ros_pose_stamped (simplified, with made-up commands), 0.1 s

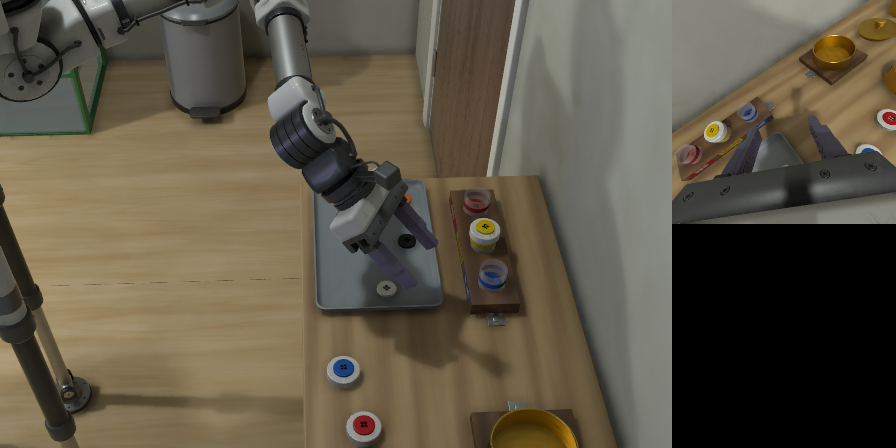R 644 -475 115, 48 -54 -69, -75 -66 0, 66. Base. Camera 238 -1142 975, 28 64 -72, 92 -40 0
pose: {position: {x: 0.6442, y: -0.4747, z: 0.1148}, orientation: {x: 0.837, y: -0.378, z: 0.361, w: 0.161}}
gripper: {position: 0.0657}
base: {forward: 0.0000, left: 0.0000, turn_left: 0.000}

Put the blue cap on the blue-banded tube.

pose: {position: {x: 0.5959, y: -0.4949, z: 0.1080}, orientation: {x: 0.836, y: -0.382, z: 0.360, w: 0.162}}
